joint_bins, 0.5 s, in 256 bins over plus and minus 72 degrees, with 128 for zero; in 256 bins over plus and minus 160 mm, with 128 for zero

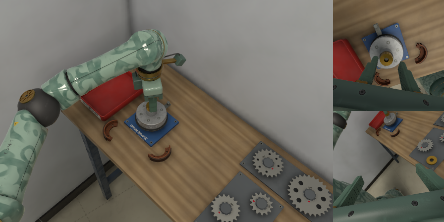R joints 83 38 -31 136 -113 100 5, 392 -57 1081, 16 77 -62, 87 -41 -29, 110. L joints 98 52 -64 73 131 -136 -137, 599 409 944, 2 -2 -100, -45 -89 1, 43. Torso joints 201. Camera 279 -40 1673, 37 44 -82, 79 -61 3

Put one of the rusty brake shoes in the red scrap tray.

127 128 128 128 128 128 128 255 103 153 143 189 90 183 142 147 129
